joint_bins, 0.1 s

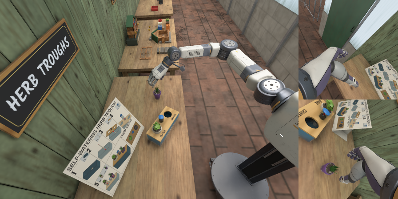R joints 72 103 -70 86 104 -52 -47, 431 -681 186, 12 -32 -94, 94 35 0, 77, tips 15 1 124, 21 92 126, 4 93 125, -13 94 122, -27 91 109. L joints 40 31 -12 132 34 -88 103, 558 158 314, 51 -77 -39, -80 -59 11, 96, tips 15 12 123, 21 -106 124, 4 -106 125, -13 -107 122, -28 -104 102. Torso joints 693. Camera 724 -16 859, -20 -62 -76, -91 40 -8

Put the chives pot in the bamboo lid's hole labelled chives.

127 128 124 127 131 133 125 205 128 128 128 128 128 128 128 128 128 128 128 128 128 128 128 128 128 128 128 128 128 128 255 128 128 128 128 128 128 128 128 128 128 128 128 128 128 128 128
